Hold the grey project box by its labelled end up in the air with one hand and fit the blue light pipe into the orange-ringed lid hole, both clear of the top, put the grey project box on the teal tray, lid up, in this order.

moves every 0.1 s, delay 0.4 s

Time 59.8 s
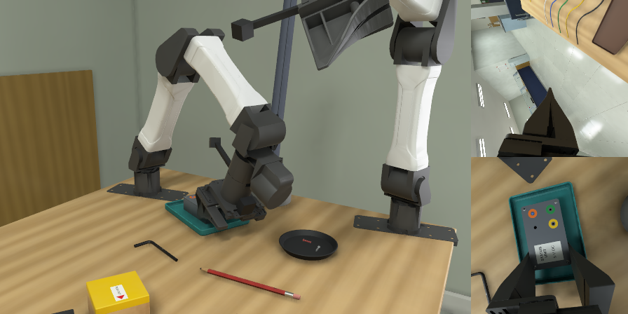C516 R485591463474587542587503549059 L523510369503552414544576547000

hold
R500505500500499500516 L501495500499500500540
R501498500500500500500
R501496500501500500500
R500494501
R501492500500500500500
R503489498499500499500
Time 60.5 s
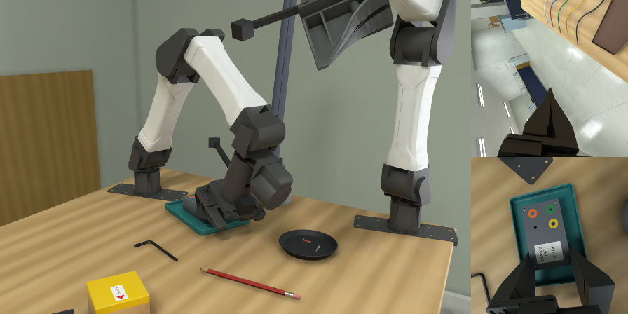C516 R485591463474587542587502549071 L523510369503552414544576547016

R505485498499501498500
R506480498498503496500
R507473498496503495500
R508465498494503493500
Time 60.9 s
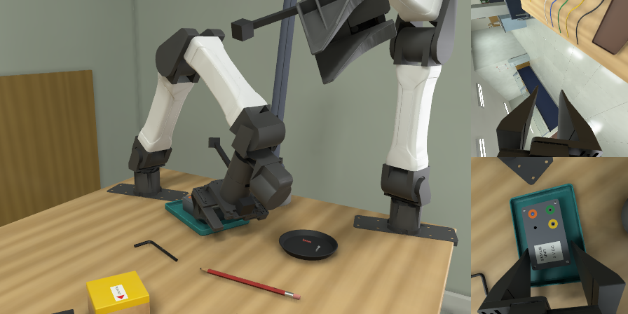C516 R485590463474587543587502549075 L523510369503552414544576547040

R509458496491503491500
R509456494490503489500
R507460495490503490500
R505467497492502491500
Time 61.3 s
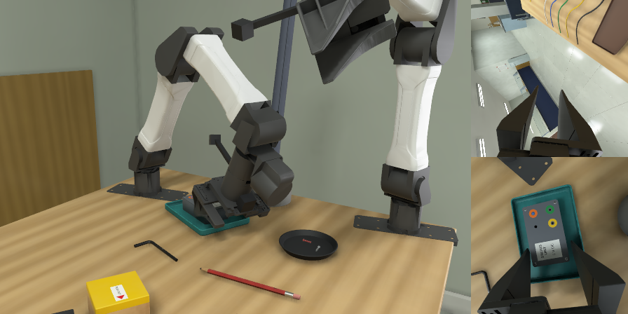C516 R486586462476588541588501548075 L523510369503552414544576547040

R504476499494502494500
R503483500496502495500
R503487500
hold
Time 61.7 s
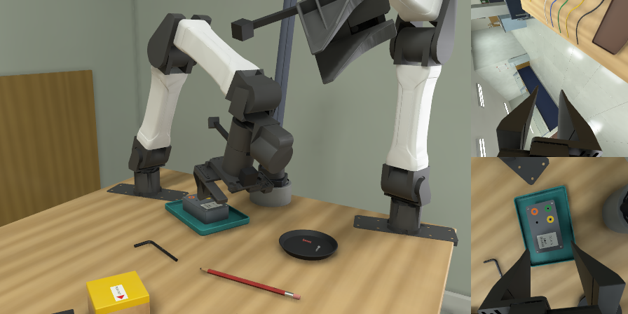C516 R488577460485593532588498547075 L523510369503552414544576547040

hold
hold
hold
hold
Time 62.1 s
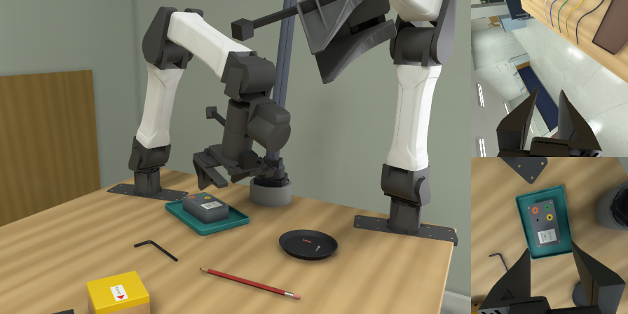C516 R488573460488595530588497547075 L523510369503552414544576547040

hold
hold
hold
hold
